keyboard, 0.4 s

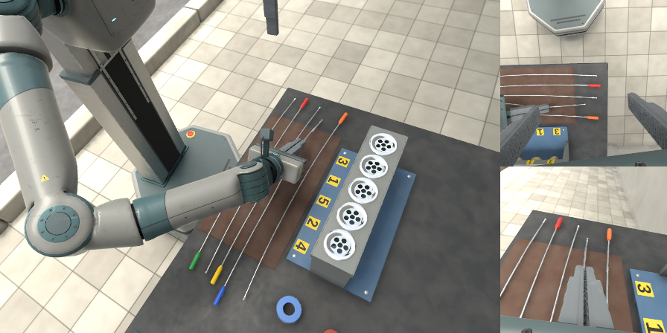R 48 701 499, 45 54 71, 86 -5 -50, 2. L 24 421 671, 0 100 0, 39 0 92, 128. Camera 755, -10 84 53, 99 12 0

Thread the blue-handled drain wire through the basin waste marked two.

R> a5 r72 s28 k14 q7 j1 x2
